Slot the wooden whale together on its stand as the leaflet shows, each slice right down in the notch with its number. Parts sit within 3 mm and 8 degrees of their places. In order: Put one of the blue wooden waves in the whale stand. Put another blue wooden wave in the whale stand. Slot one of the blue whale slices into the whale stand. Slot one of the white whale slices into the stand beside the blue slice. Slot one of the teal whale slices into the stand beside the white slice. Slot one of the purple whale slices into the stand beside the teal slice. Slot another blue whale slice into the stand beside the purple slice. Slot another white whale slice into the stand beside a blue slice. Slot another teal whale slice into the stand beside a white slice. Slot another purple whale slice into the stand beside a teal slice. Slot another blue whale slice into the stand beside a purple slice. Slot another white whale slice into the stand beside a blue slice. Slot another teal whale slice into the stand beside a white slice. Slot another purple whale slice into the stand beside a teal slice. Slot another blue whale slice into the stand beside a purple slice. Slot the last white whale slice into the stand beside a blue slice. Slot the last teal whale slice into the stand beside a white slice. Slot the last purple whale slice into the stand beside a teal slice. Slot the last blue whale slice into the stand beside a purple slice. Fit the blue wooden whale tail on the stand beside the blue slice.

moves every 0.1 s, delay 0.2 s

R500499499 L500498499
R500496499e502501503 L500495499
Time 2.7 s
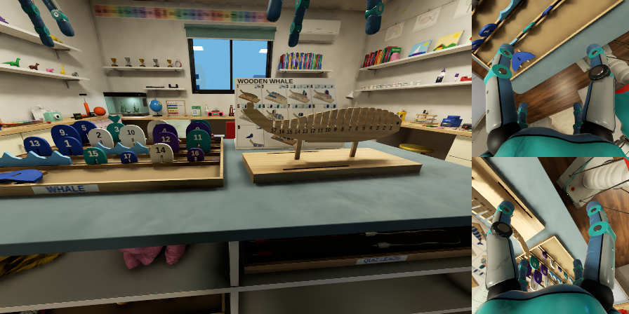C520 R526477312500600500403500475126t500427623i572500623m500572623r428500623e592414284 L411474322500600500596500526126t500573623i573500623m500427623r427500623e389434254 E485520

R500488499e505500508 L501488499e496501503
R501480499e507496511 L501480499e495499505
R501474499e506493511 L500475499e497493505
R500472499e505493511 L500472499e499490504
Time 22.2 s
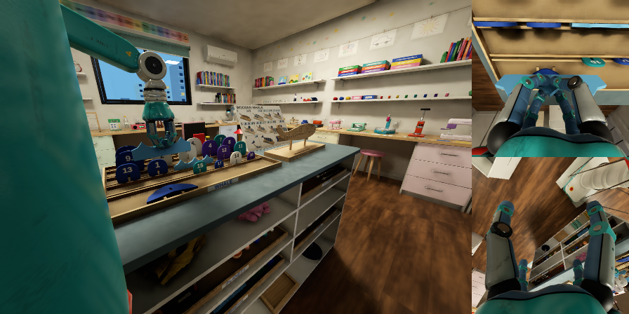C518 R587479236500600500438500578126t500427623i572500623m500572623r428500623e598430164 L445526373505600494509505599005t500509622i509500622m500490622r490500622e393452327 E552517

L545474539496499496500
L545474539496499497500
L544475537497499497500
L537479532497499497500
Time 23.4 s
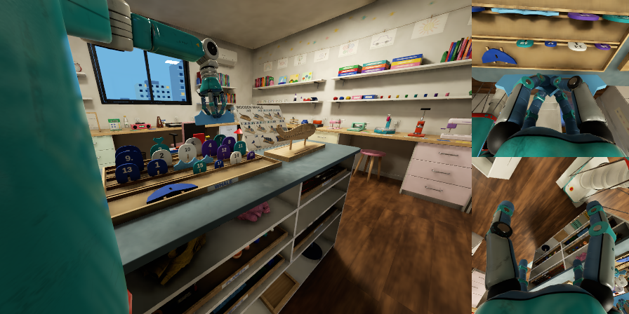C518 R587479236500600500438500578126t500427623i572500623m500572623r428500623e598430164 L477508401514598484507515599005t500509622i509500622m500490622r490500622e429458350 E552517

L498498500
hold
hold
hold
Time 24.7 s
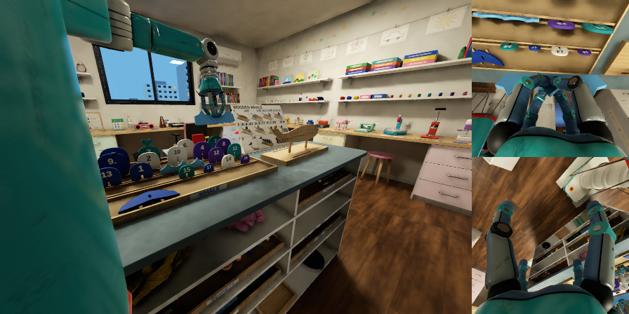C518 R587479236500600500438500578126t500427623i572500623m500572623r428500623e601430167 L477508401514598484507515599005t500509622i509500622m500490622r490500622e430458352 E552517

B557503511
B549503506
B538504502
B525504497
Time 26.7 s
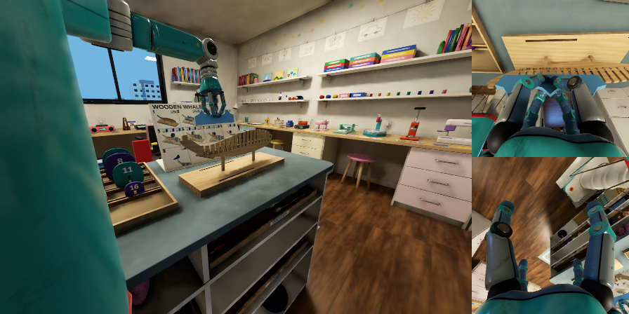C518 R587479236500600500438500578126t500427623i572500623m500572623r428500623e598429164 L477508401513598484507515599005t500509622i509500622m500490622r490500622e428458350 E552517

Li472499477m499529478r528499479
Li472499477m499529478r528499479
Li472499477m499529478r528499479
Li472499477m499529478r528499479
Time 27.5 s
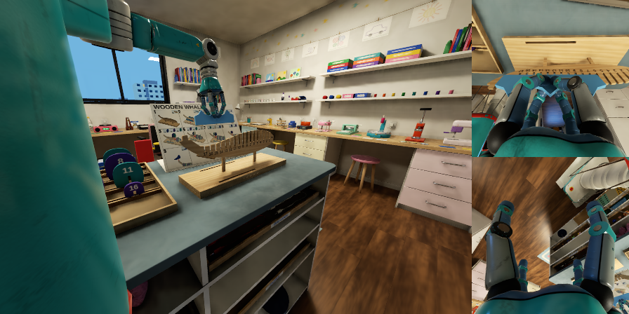C518 R587479236500600500438500578126t500427623i572500623m500572623r428500623e599430164 L477508401514598484507515599005t500509622i509500622m500490622r490500622e429458350 E552517

L500502498i472499477m498529478r528499479 B500500500
L501511497i472499477m498529478r528499479
L502522497i472499477m498529478r528499479
L502533497i472499477m498529478r528499479
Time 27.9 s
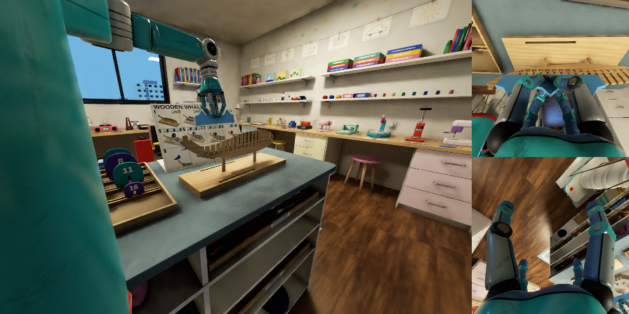C518 R587479236500600500438500578126t500427623i572500623m500572623r428500623e598430164 L477509401514598484507515599005t500509622i509500622m500490622r490500622e428458350 E552517

L501541498t499481487i472499477m498529478r528499479
L500547499t499481487i472499477m498529478r528499479
L500547500t499481487i472499477m498529478r528499479
L500540499t499481487i472499477m498529478r528498479
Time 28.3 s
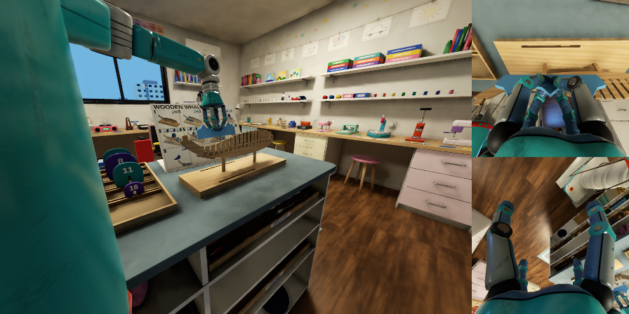C518 R587479236500600500438500578126t500427623i572500623m500572623r428500623e598430164 L478525400513598484507515599005t500509622i509500622m500490622r490500622e428464351 E552517

L499531499t499481487i472499477m498529478r528498479
L499522500t499481487i472499477m498529478r528498479
L499513500t499481487i472498477m498529478r528498479
L499505499t499481487i472498477m498529478r528498479
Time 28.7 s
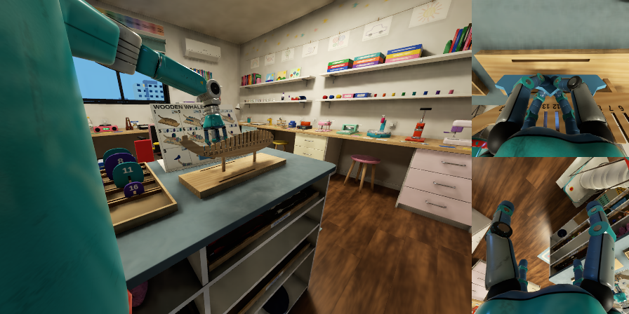C518 R587479236500600500438500578126t500427623i572500623m500572623r428500623e598430164 L478541400513598484507515599005t500509622i509500622m500490622r490500622e430469353 E552517

Lt499481487i472498477m498529478r528498479
Lt499481487i472498477m498529478r528498479
Lt499481487i472498477m498529478r528498479
Lt499481487i472498477m498529478r528498479
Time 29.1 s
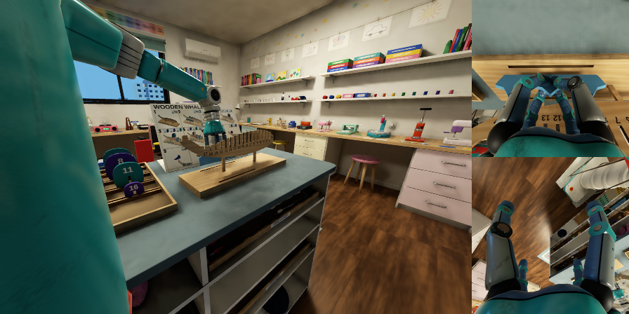C518 R587479236500600500438500578126t500427623i572500623m500572623r428500623e598430164 L478544400513598484507515599005t500509622i509500622m500490622r490500622e430470353 E552517

Lt499481487i472498477m498529478r528498479
L499500500t499481487i472498477m498529478r528498479
L499504501500499499500t499481487i472498477m498529478r528498479
L498508501t499481487i472498477m498529478r528498479
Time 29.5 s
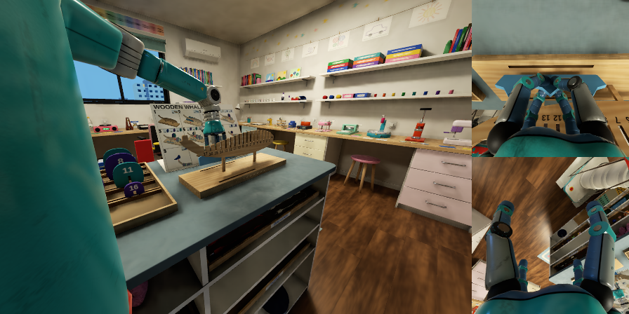C518 R587479236500600500438500578126t500427623i572500623m500572623r428500623e598430164 L478544400513598484507515599005t500509622i509500622m500490622r490500622e430470353 E552517

L498508501i472498477m498529478r528498480
L499505500499500500500i472498477m498529478r528498480
Lt499481487i472498476m498529477r528498479
Lt499481487i472498477m498529478r528498479
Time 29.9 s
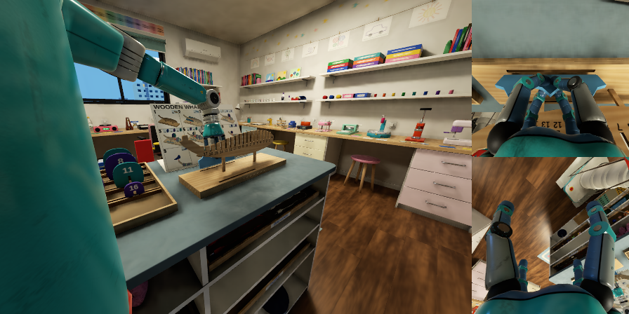C518 R587479236500600500438500578126t500427623i572500623m500572623r428500623e598430164 L477548401514598484506515599005t500509622i509500622m500490622r490500622e431472353 E552517

Lt499481487i472498477m498529478r528498479
Lt499481487i472498477m498529478r528498479
Lt499481487i472498477m498529478r528498479
Lt499481487i472498477m498529478r528498479
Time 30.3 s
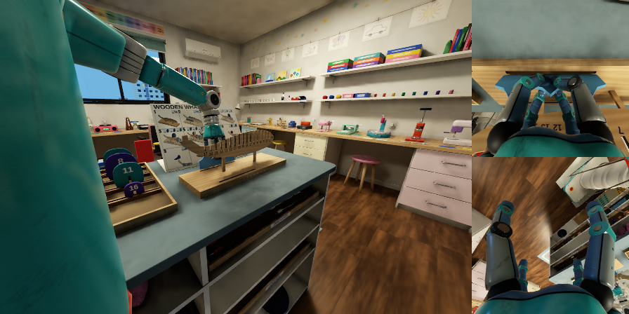C518 R587479236500600500438500578126t500427623i572500623m500572623r428500623e598430164 L478548401514598484506516599005t500509622i509500622m500490622r490500622e431472353 E552517

L499499500t499481487i472498477m498529478r528498479
L499501500501500499500t499481487i472498477m498529478r528498479
L499503499i472498477m498529478r528498479
L499504499501500499500i472498477m498529478r528498479
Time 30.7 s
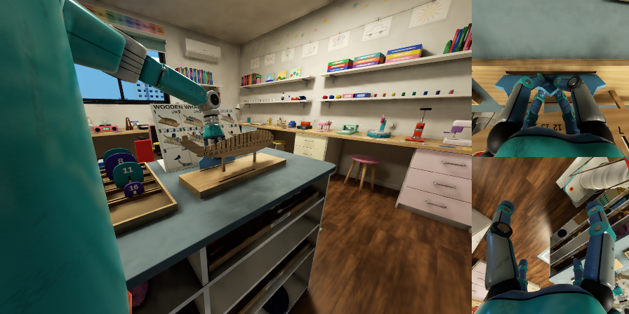C518 R587479236500600500438500578126t500427623i572500623m500572623r428500623e598430164 L477548401514598484506516599005t500509622i509500622m500490622r490500622e430472353 E552517

L499503500i472498477m498529478r528498479
Li472498477m498529478r528498479
L498500501t499481487i472498477m498529478r528498479
Li472498477m498529478r528498479
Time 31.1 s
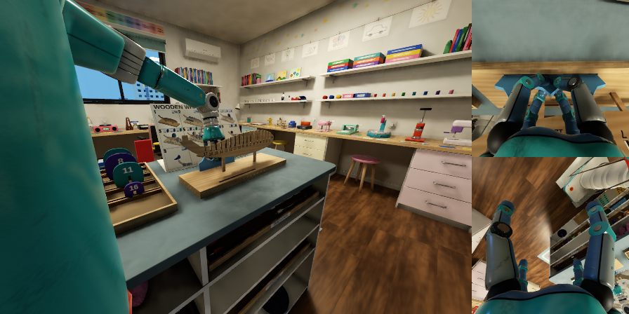C518 R587479236500600500438500578126t500427623i572500623m500572623r428500623e598430164 L477550401515598485506514599005t500509622i509500622m500490622r490500622e430473353 E552517

L498500500501500501500i472498477m498529478r528498479
L499499500503500502500t499481488i472498477m498529478r528498479
L499500499504500504500t499481488i472498477m498529478r528498479
L500501499506500505500i472498477m498529478r528498479
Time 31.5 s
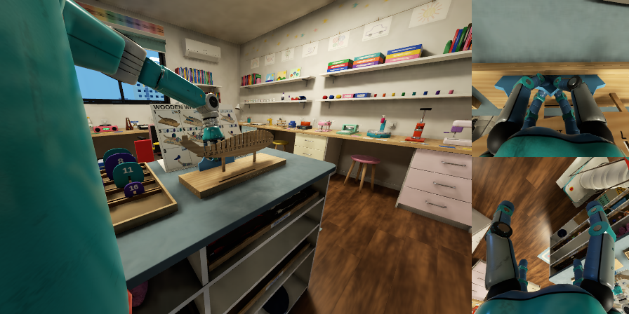C518 R587479236500600500438500578126t500427623i572500623m500572623r428500623e598430164 L477550401515598486506514599005t500509622i509500622m500490622r490500622e430473353 E552517

L501501498507499506500t499481487i472498477m498529478r528498479
L501501499507499505500t499481487i472498477m498529478r528498479
L501501499505500504500t499481487i472498477m498529478r528498479
L501501500504500503500t499481487i472498477m498529478r528498479
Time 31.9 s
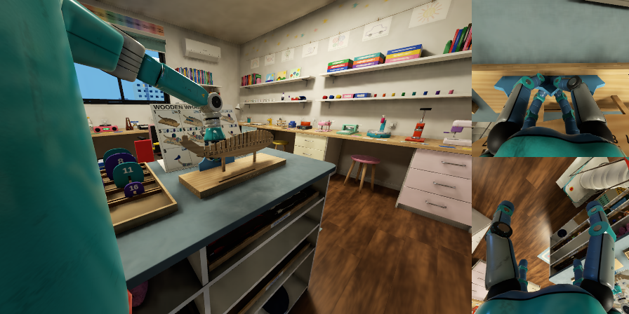C518 R587479236500600500438500578126t500427623i572500623m500572623r428500623e598430164 L478550400507600494505506600005t500509623i509500622m500490622r490500622e430471353 E552517

L501501500503500503500t499481487i472498477m498529478r528498479
L500501500502500502500t499481487i472498477m498529478r528498479
L499502500502500501500i472498477m498529478r528498479e502497500
L499502499i472498477m498529478r528498479
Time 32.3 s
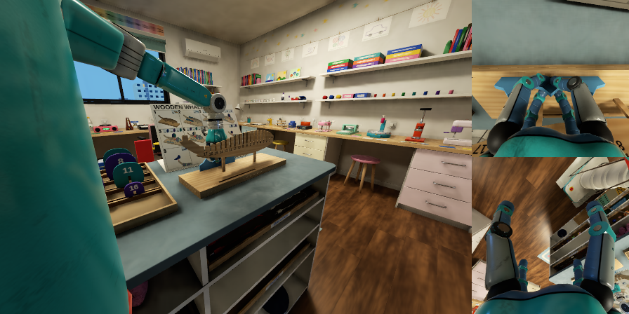C518 R587479236500600500438500578126t500427623i572500623m500572623r428500623e598430164 L478551400503600499505501600005t500509623i509500622m500490622r490500622e430470353 E552517

L498501499501500501500i472498477m498529478r528498479
Lt499482488i472498477m498529478r528498479
L499499500t499482488i472498477m498529478r528498479
Lt499482487i472498477m498529478r528498478
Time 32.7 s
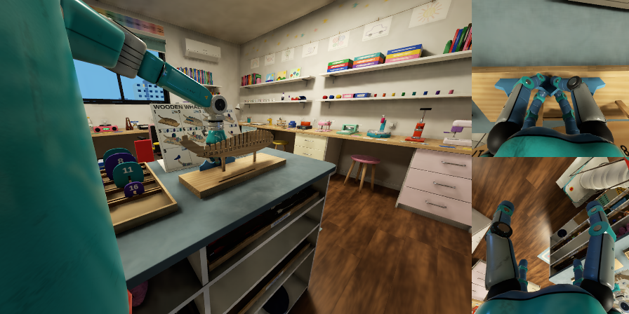C518 R587479236500600500438500578126t500427623i572500623m500572623r428500623e598430164 L478552400502600500505500600005t500509623i509500622m500490622r490500622e431469353 E552517

Lt499482487i472498477m498529478r528498478
Lt500489494i483499489m498517490r517499490
Lt500499499i498500499m500502499r502500499
Lt500501500i501500500m500499500r499500500
Lt500502500i503500500m500498500r498500500
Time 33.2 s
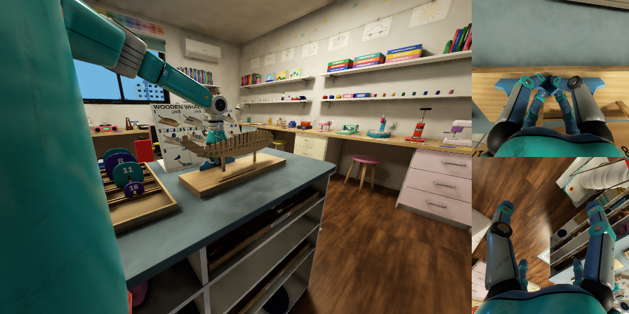C518 R587479236500600500438500578126t500427623i572500623m500572623r428500623e598430164 L478552400501600500505500600007t500510623i510500622m500489623r489500623e431469353 E552517

Lt500503500i503500500m500497500r497500500
Lt500507500i507500500m500493500r493500500
Lt500508500i508500500m500492500r492500500
Li506500500r494500500
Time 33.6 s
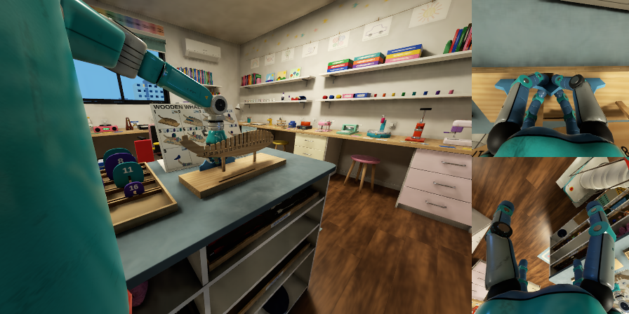C518 R587479236500600500438500578126t500427623i572500623m500572623r428500623e598430164 L478552400501600500505500600015t500514623i514500623m500485623r485500623e431469353 E552517

Lt500502500m500498500r498500500
hold
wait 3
L499497499
L499493499
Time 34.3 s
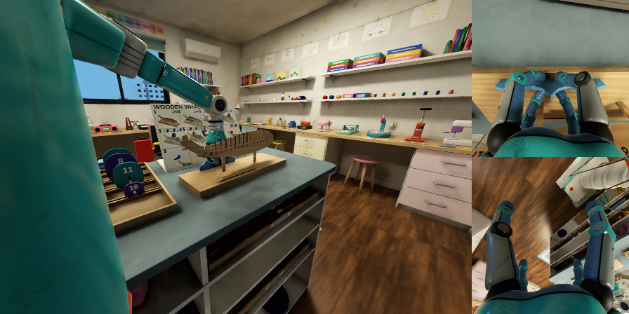C518 R587479236500600500438500578126t500427623i572500623m500572623r428500623e598430164 L478552400501600500505500600025t500519623i520500623m500481623r481500623e431469353 E552517

L499483500
L500473500500501500500
L500463499500505500500
L500461499500513500500
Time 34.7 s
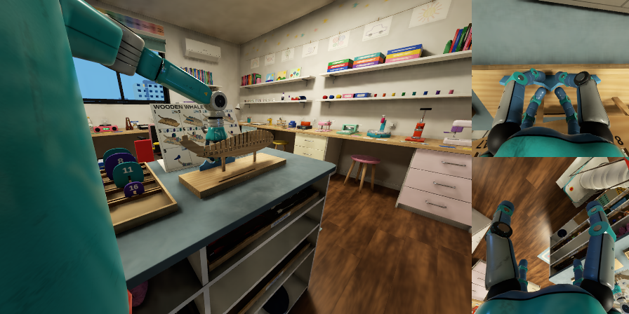C518 R587479236500600500438500578126t500427623i572500623m500572623r428500623e598430164 L478546400501600500506499600025t500519623i520500623m500481623r481500623e429467352 E552517

L498466500500523500500
L497471499501530500500
L494474497501533501500
L490479494501534501500
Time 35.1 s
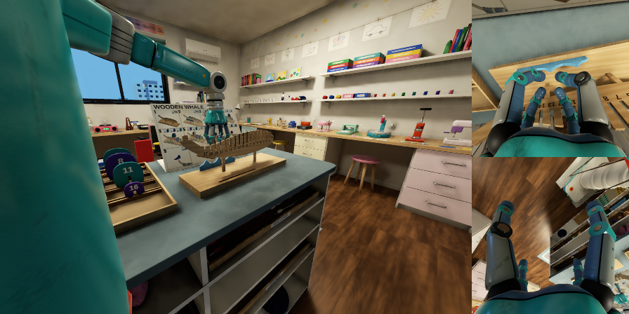C518 R587479236500600500438500578126t500427623i572500623m500572623r428500623e598430164 L478532400502600500536499593025t500519623i520500623m500481623r481500623e426462350 E552517

L483489491500533500500
L478497488500533500500
L476500487500533500500
L476501487500533500500
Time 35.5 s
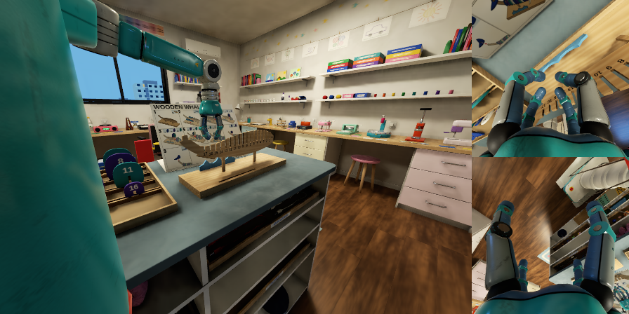C518 R587479236500600500438500578126t500427623i572500623m500572623r428500623e598430164 L471527396501600501576499565025t500519623i520500623m500481623r481500623e419460347 E552517

L477502487500533500500
L477502487500533500500
L476501487501534500500
L476501487501533500500
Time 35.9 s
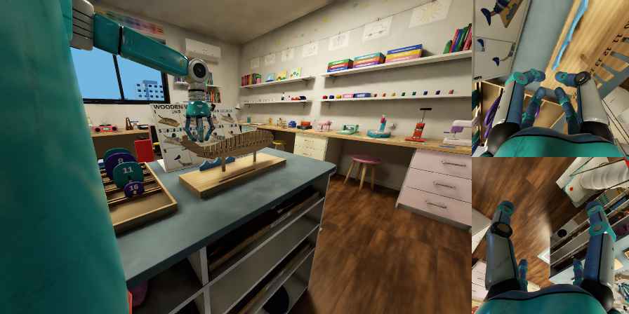C518 R587479236500600500438500578126t500427623i572500623m500572623r428500623e598430164 L461528391501600500598499521025t500519623i520500623m500481623r481500623e410457342 E552517

L476502487500533501500
L477502488500533501500
L477502488500533500500
L477502487500534500500
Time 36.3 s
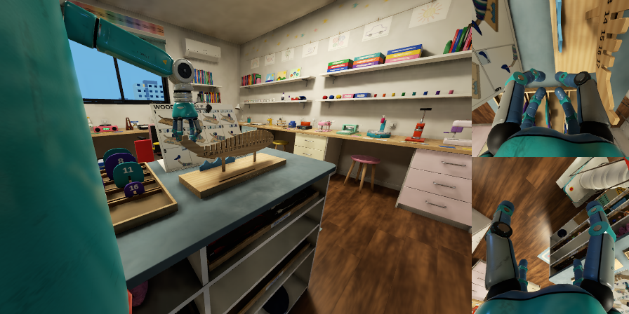C518 R587479236500600500438500578126t500427623i572500623m500572623r428500623e598430164 L452529385500600501596500472025t500519623i520500623m500481623r481500623e402455336 E552517

L477501487500534500500
L477501487500533500500e484497484
L476502487500533501500
L477502488500534501500
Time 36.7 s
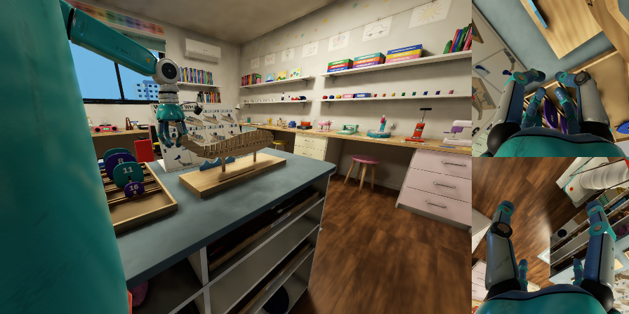C518 R587479236500600500438500578126t500427623i572500623m500572623r428500623e598430164 L442530380501600500571500430025t500519623i520500623m500481623r481500623e396452329 E552517

L476502488500533500500
L477501487500533500500
L477501487500532500500
L479501489500529500500
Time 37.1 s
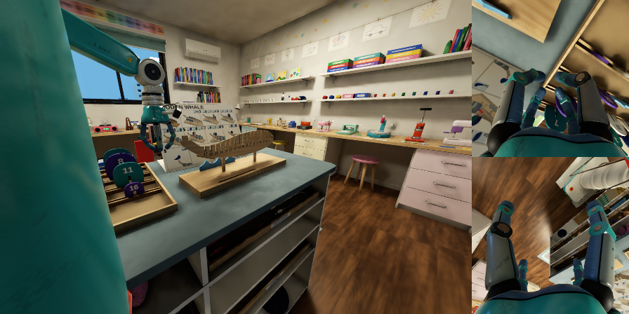C518 R587479236500600500438500578126t500427623i572500623m500572623r428500623e598430164 L432532374500600500528500404025t500519623i520500623m500481623r481500623e390451322 E552517

L482501491500525500500e491501487
L488500493500518500500
L495500497500509500500
L498499499
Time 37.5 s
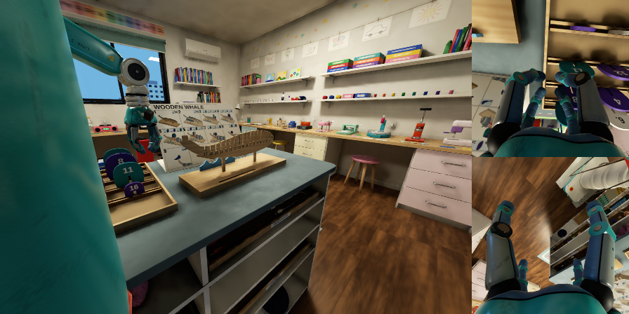C518 R587479236500600500438500578126t500427623i572500623m500572623r428500623e599430164 L425532370500600500492500400025t500519623i520500623m500481623r481500623e386450316 E552517

hold
hold
B498500500
B490500500
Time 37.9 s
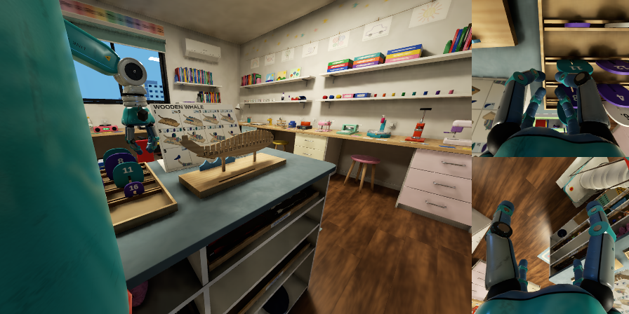C518 R587479236500600500438500578126t500427623i572500623m500572623r428500623e598430164 L424532370500600500490500400025t500519623i520500623m500481623r481500623e386450316 E552517

B479500500
B467500500
B457500500
B448500499
